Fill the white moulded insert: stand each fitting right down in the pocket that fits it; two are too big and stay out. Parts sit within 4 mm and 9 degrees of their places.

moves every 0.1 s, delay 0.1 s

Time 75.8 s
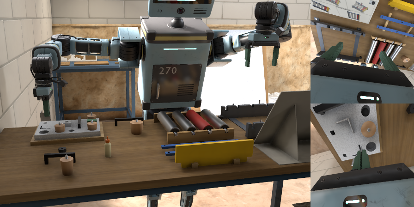C516 R383610568500600500519500402002e382539643 L609552567500600500402500480110e649519629

R497517502
R500509500500499500500
hold
hold
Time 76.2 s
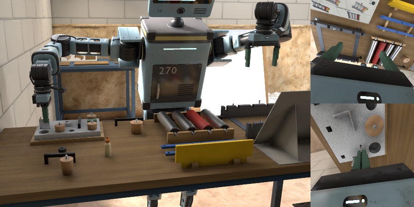C516 R381617569500600500522500402002e382539643 L609552567500600500402500480110e649519629

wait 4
R500500501
R500501502
R500503502
R500505501
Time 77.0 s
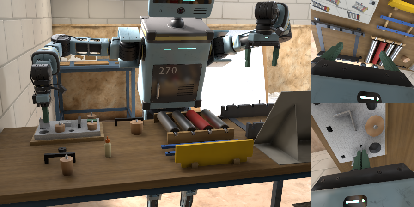C516 R381617570500600500522500402002e382539644 L609552567500600500402500480110e649519629

R500505500500501501500
R500505500
R500505500500500500500
R500506500
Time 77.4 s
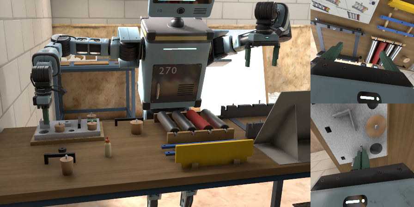C516 R381619570500600500521500402002e382539643 L609552567500600500402500480110e649519629

R500506500
R500505500
R500505500
R500505500
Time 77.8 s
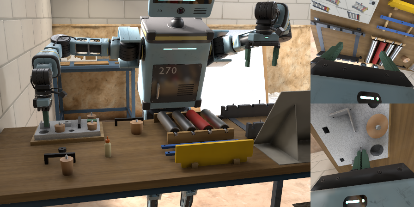C516 R381622570500600500521500402002e382540642 L609552567500600500402500480110e649519629

R500505500
R500505500
R500504500
R500500500
